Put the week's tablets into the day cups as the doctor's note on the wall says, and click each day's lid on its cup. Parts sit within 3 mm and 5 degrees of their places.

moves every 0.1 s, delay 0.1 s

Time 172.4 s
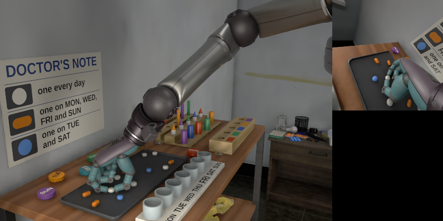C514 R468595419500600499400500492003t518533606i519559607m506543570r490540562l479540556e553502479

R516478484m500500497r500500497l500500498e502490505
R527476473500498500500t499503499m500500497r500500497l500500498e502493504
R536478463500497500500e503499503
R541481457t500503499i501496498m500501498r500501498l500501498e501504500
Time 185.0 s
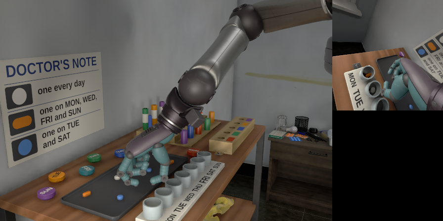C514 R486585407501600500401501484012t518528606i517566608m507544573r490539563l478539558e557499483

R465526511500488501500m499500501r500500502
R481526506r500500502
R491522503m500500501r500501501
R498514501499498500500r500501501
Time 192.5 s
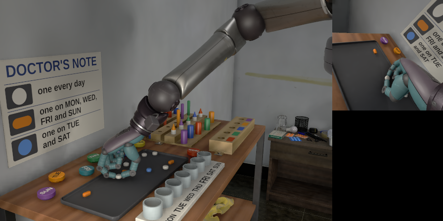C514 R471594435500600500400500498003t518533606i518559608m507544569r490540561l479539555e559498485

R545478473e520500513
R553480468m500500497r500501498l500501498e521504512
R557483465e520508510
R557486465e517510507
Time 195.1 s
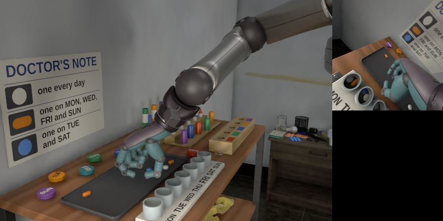C514 R480585414501600500404501527009t518530606i518565608m506543573r490541564l478540558e554509478

R440512500500524501500l501500501e463513454
R449518500500522501500e468513455
R460522500500519501500e474514458
R475523500501513501500e484513469
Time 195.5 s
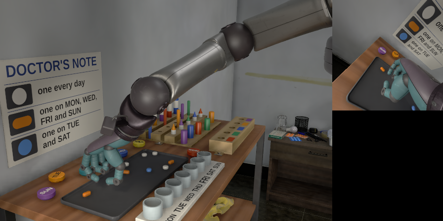C514 R463588414501600500412501548009t518530606i518565608m506543574r490540566l479540559e545512467

R487519501e492511480
R495512501
hold
hold
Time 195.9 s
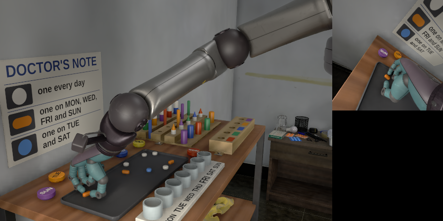C514 R456595414500600500419500558009t518530606i518564608m506543574r490541566l479540559e541516459

hold
Rt500505500i500495500
hold
Ri501495500
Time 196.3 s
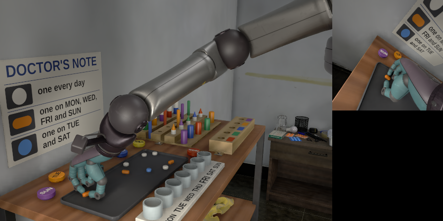C514 R456595414500600501419499558005t518532606i518561608m507543574r490541566l479540559e541516458

Rt500502500i501495500
hold
hold
Rt500500499i500499499r500500499
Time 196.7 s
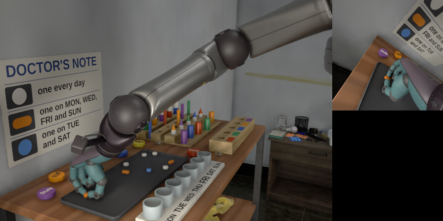C514 R456595414500600501419500558001t517534607i519557608m507543574r490541566l479540559e541516458

Rt500502498i500498498m500500497r500500497l500500497
R502499500
R504494500t501503499i501497499m500500497r500500497
R509489500500498500500m500500497r500500497l501501498
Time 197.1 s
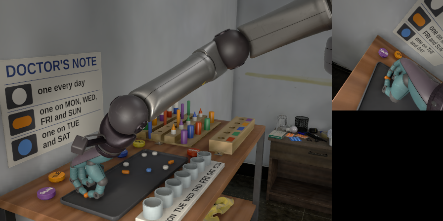C514 R456595414500600501419500558000t517535605i519556607m507543571r490540563l479540557e541516458

R520483501500494500500i500496499m500500497l501501498
R534480501500490500500t500504499m500500497r500500497l500501498e518492530
R548480501500485500500m500500497l500500498e527491540
R559482500499482500500i501496498m500500497r500501498l500500498e533492543
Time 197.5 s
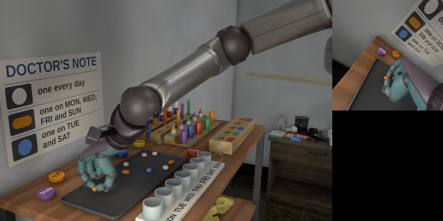C514 R465590414500600501414499550000t518535606i519556608m507543567r490540560l479541554e546513467

R565485500500481499500e537490544
R568487500500480499500m500501498r500501498e538488541
R568489500500480499500e538487538
R565491500499481499500e537486534
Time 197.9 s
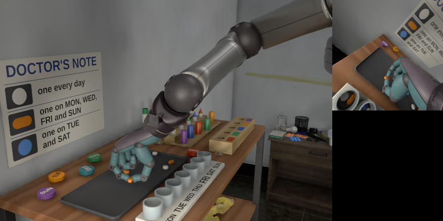C514 R483586414500600501406499533000t518535606i519556608m507544564r490541558l479541553e555511477

R558494500499483500500e534488528
R548499500499486499500e528491521
R535504500500491500500
R522507500500495499500
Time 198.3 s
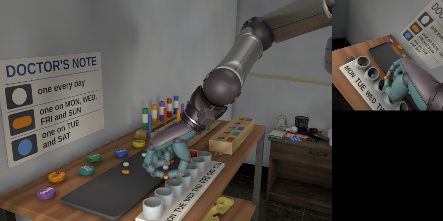C514 R502584414500600500401500514000t518535606i519556608m507544564r490541557l479541552e568507488

R512506499
hold
hold
R501500500
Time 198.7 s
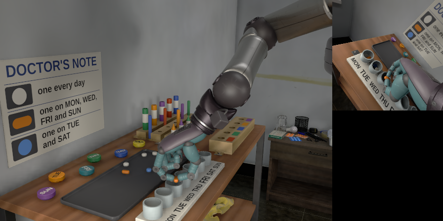C514 R505586414500600500401500512000t518535606i519556608m507544564r490541557l479541552e569507489

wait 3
R500501500t500503499i500497498r500501500
R500502500t500501500i500499500
Rt500499500i500501500r500499500
Rt500496501i500503500r500499500
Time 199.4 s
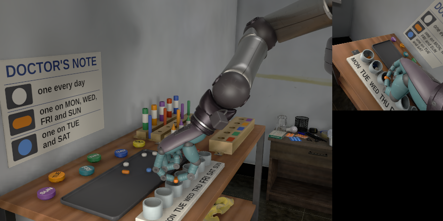C514 R505586414501600500401501512000t518535606i519556608m507544564r490542558l479541552e569507489

R498496504500498501500t500495501i500505500
R494492509500495501500t500491500i499511500m500499505r500500503l500499502
R486491519500489500500t500495500i499508499m500499507r500499504e506473511
R479493527500482500500t500498499m500499507l500499505e506462513
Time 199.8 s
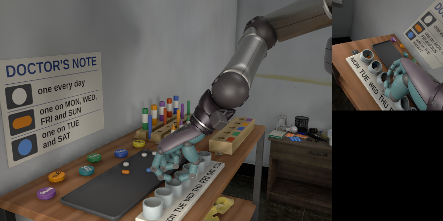C514 R504586415500600500401500511009t517529607i518562608m507544565r490541558l478540553e570506489

R474496533500478500500m500500505r500500502e504455512
R473499536500475500500r500500502l501500504e498449508
R472500536500475500500r500500502e489445501
R472501537500474500500m500500501r500500502
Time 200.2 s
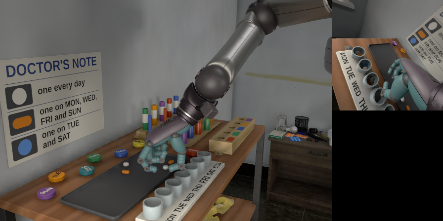C514 R497585424501600501401501489013t518527606i518567607m507543573r490540562l478539558e571493493

R472502536499475500500r500500502
R472502536499475501500r500500502
R470501536499475501500
R468500537499475502500
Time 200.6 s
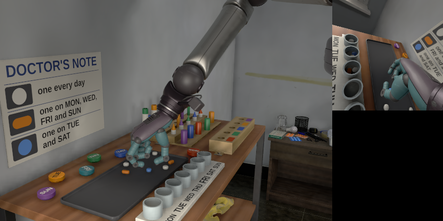C514 R487587437501600501409501458013t518527606i518567607m507543574r490540565l479539559e556467483

R468500536499475502500
R471504535499475501500
R476512532500475500500
R481520527500476499500
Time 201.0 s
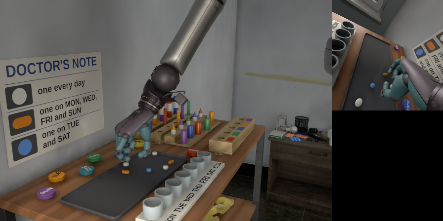C514 R478587448499600500422499437013t518527606i518567607m507543574r490540566l479539559e543460470

R487522518501482499500
R494520510500489499500
R498513505500495500500
hold
